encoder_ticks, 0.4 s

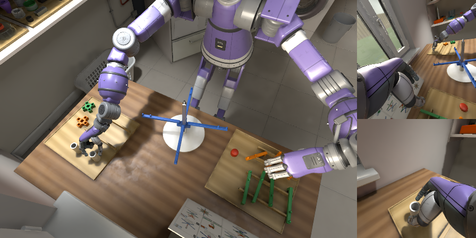R joints 92 30 -103 47 38 -39 128, 722 -301 68, 47 26 -84, 49 -87 0, 29, tips 15 16 124, 15 77 125, 6 43 74, -10 40 67. L joints 81 56 -29 66 99 -94 -37, 527 362 317, -11 -24 -96, -68 72 -11, 45, tips 15 -17 124, 21 -77 125, 4 -77 125, -12 -78 122. Torso joints 479. Base. Camera 841 196 918, -45 -24 -86, -46 89 -1
3089,2387,876,2588,2478,1606,3508,29,15,16,124,15,77,125,6,43,74,-10,40,67,2973,2685,1722,2802,3178,984,1623,45,15,-17,124,21,-77,125,4,-77,125,-12,-78,122,479,0,0,2048

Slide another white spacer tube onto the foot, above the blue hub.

3074,2370,879,2555,2472,1622,3510,27,15,18,124,15,75,125,6,44,74,-10,40,67,2973,2685,1722,2801,3178,984,1622,45,15,-16,124,21,-76,125,4,-77,125,-12,-77,122,479,0,0,2048
